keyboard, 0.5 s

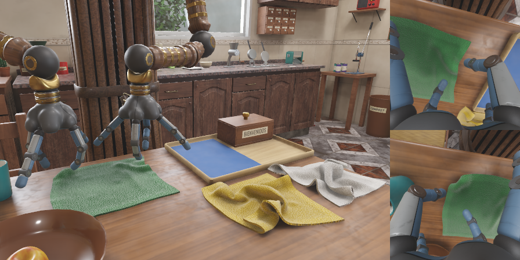R -389 325 708, 0 100 1, 99 0 -13, 66, tips 0 -43 179, 145 0 157, 0 43 179, -146 0 157. L -170 323 807, -3 100 -1, 6 1 100, 66, tips 0 43 179, 146 0 157, 0 -43 179, -146 0 157. Base. Camera 389, 0 30 95, 100 0 0

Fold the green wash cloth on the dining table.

R> d8 s17 x1 L> d26 r2 s17 q19 j1 x1
